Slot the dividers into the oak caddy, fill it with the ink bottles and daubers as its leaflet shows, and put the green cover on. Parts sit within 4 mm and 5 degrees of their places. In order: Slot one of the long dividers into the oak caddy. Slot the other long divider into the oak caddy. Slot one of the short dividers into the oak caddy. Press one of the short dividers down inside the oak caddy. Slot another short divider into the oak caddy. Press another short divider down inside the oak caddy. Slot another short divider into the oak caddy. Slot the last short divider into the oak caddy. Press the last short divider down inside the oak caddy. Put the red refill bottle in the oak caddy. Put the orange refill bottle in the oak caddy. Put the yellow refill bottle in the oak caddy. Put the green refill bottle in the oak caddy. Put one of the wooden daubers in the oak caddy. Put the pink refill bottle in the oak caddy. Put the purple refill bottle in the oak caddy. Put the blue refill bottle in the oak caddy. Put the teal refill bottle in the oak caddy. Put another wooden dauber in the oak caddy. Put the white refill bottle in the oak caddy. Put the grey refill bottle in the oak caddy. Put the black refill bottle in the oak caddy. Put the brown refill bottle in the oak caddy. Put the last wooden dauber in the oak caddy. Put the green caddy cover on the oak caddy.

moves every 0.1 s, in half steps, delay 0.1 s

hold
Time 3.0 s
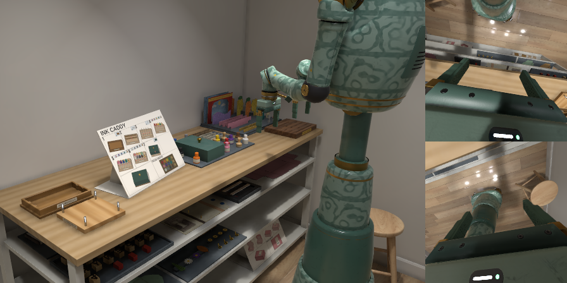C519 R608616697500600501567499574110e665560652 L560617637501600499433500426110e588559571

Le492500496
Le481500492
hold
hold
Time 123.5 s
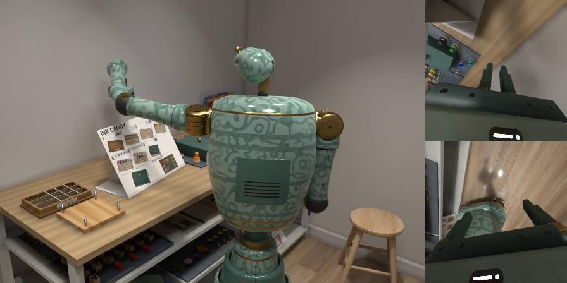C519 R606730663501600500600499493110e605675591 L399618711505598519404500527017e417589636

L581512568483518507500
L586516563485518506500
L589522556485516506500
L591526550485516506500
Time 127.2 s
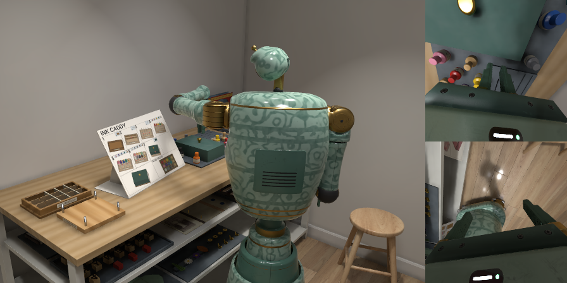C519 R625730686501600500600499494110e623676613 L488659758501600500422501562017e462603689

B528480501
B527481501
B526482500
B524482500
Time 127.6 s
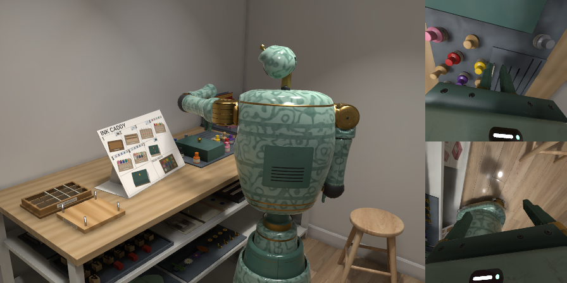C519 R635730699501600500600499494110e634676627 L498659771501600500422501562017e473603703

B522484501
L499498498 B520486501
B518487501
B515489500
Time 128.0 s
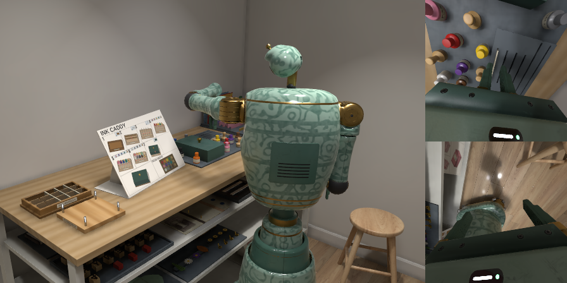C519 R641730708501600500600499494110e641676636 L504659779501600500421501562017e480603711

B512492500
B509494500
B506496500
hold
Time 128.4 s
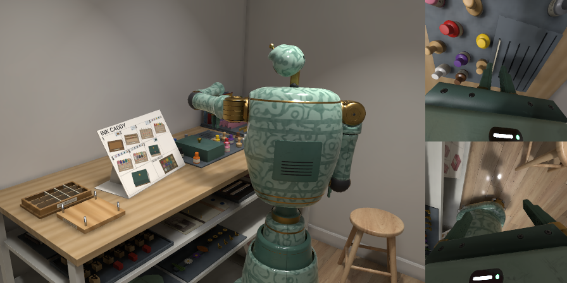C519 R644730712501600500600499494110e644676640 L507659783501600500421501562017e483603715

hold
hold
hold
hold
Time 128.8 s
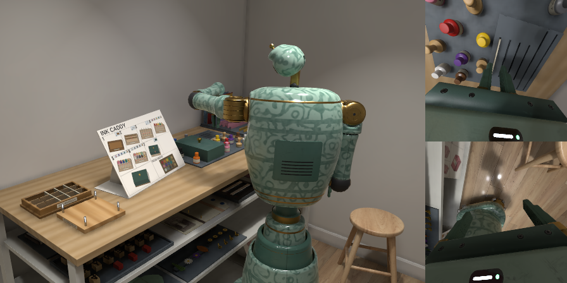C519 R644730712501600500600499494110e644676640 L507659783501600500421501562017e483603715

L503510501
L503522503
L506540504
L509552507
